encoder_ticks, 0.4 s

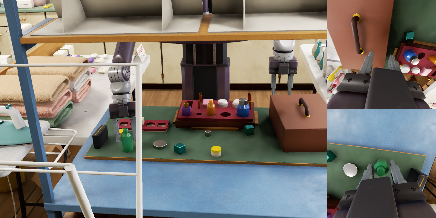R joints 5 83 5 41 12 34 -32, 673 -212 62, 29 9 -95, 31 -95 0, 48. L joints 18 47 7 96 0 29 -19, 466 322 158, 0 0 -100, -1 -100 0, 45. Torso joints 835. Base. Camera 1955 171 750, -90 -17 -40, -16 98 -6
2101,2991,2108,2519,2186,2437,1687,48,2255,2585,2133,3145,2052,2379,1834,45,835,0,0,2048

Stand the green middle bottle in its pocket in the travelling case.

2101,2987,2109,2522,2186,2437,1688,30,2255,2585,2133,3145,2052,2379,1834,45,836,0,0,2048
